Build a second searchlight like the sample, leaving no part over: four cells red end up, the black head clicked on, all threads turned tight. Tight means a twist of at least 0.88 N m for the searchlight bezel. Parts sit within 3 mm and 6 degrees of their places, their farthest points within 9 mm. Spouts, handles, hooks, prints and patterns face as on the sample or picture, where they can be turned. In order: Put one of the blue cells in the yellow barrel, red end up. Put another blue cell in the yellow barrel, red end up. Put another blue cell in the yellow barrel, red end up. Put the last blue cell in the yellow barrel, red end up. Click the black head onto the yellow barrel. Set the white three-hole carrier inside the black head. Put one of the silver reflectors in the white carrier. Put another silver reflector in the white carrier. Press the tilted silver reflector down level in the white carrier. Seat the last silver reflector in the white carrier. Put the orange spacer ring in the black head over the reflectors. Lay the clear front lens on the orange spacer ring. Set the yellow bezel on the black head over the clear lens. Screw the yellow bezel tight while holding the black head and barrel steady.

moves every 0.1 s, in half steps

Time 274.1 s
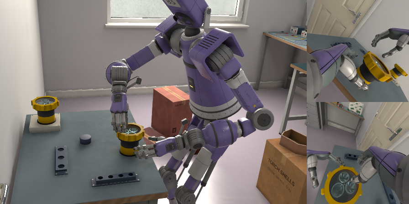C524 R481660558517599497492498400056t515512625i521583626m504583625r487583622e468632655 L501681559416528548549500587096t515512623i521396625m504393625r488393622e624648570

R504500507499460504500t500481500i500518500m500518500r500518500 L473508515
R503498505499460504500t500481499i500517500m500518500r500517500 L468510519
R503500505500462506500t500482496i500517497m500518498r500518498 L462512522
R503500505500462506500t500483493i500517493m500518495r500518495 L460514523
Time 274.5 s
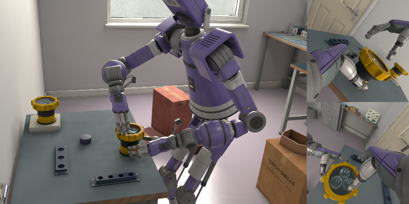C524 R482660559513599500521498402096t515488623i521604625m504605625r487605621e467629654 L494684563416527548550500587096t515512623i521396625m504393625r488393622e618653575

R506500507501460504500t500485492i500518490m500516492r500517492 L460512523
R506500507501460504500t499485491i500517489m500514491r500516490 L466512521
R506500507500460506500i500514491m500510493 L473508517
R506500507500460506500i500509493 L484506510t500489502i500505501m500505501r500505500
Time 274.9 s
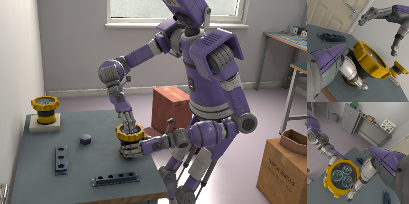C524 R483660561508600503548499413096t514472614i521622615m504622615r487623611e466627651 L487686567416528548549500587096t515512623i521396625m504393625r488393622e611658580

R504500507499460504500i500503497m500503498 L493502504i500505501
R504500507499460504500t501499499 L498502501i500504500m500505500r500505500
R504500507499462502500 Lt500494500i500495498m500504499r500505500
R506500507499462502500 Lm500504500r500505500
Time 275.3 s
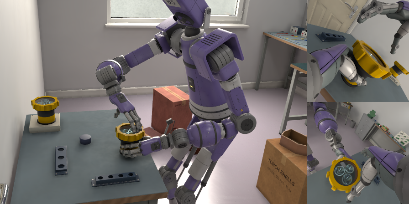C524 R484660562505600504572499430096t515470613i521624613m504624614r487624610e466625647 L487686567416528548550500587085t515500625i521402626m504400625r488401622e610658581

R506500507498460501500 Lt500496500m500505500r500505500
R504500507498460501500 Lt500501500m500505500r500505500
R504500507498460501500 Lm500505500r500505500
R504500507499462502500 Lm500505500r500505500
